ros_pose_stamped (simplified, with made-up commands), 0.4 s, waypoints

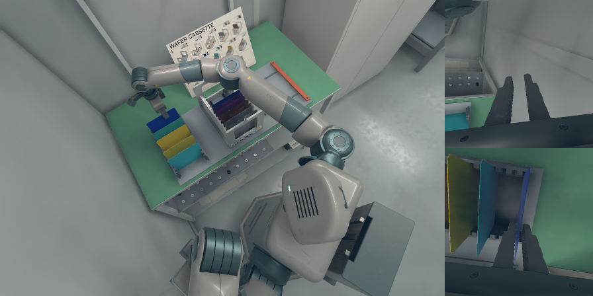R 772 -114 1014, 0 0 -100, 91 -42 0, 12. L 248 288 1303, 24 37 -90, 6 92 39, 20. Base. Camera 147 148 1948, 29 -25 -92, -83 -54 -12
right_pose: {position: {x: 0.7722, y: -0.1140, z: 1.0140}, orientation: {x: -0.843, y: -0.538, z: 0.000, w: 0.001}}
right_gripper: {position: 0.0120}
left_pose: {position: {x: 0.2481, y: 0.2876, z: 1.3034}, orientation: {x: 0.052, y: 0.973, z: 0.195, w: 0.115}}
left_gripper: {position: 0.0201}
base: {forward: 0.0000, left: 0.0000, turn_left: 0.000}

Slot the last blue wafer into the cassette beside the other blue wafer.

right_pose: {position: {x: 0.7720, y: -0.1140, z: 1.0084}, orientation: {x: -0.843, y: -0.538, z: -0.001, w: 0.001}}
right_gripper: {position: 0.0000}
left_pose: {position: {x: 0.2478, y: 0.2878, z: 1.3034}, orientation: {x: 0.052, y: 0.973, z: 0.195, w: 0.115}}
base: {forward: 0.0001, left: 0.0001, turn_left: 0.000}
